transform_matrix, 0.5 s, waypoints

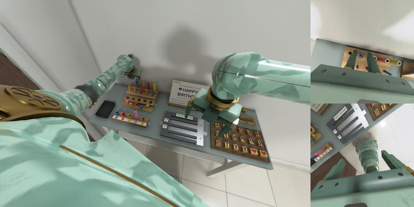R 348 25 1130, 0 0 -100, 0 -100 0, 110. L 554 547 941, 47 18 -86, 36 -93 0, 31. Base. Camera 93 44 1488, 50 36 -79, 59 -81 0
right matrix: 1.000 0.000 0.000 0.348 0.000 -1.000 0.000 0.025 0.000 0.000 -1.000 1.130; gripper: 0.110
left matrix: 0.806 0.362 0.469 0.554 0.314 -0.932 0.179 0.547 0.502 0.003 -0.865 0.941; gripper: 0.031
base: 0.000 0.000 0.000

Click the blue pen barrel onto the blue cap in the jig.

right matrix: 1.000 0.000 0.001 0.348 0.000 -1.000 0.000 0.026 0.001 0.000 -1.000 1.130
left matrix: 0.806 0.362 0.468 0.554 0.314 -0.932 0.180 0.547 0.502 0.002 -0.865 0.907
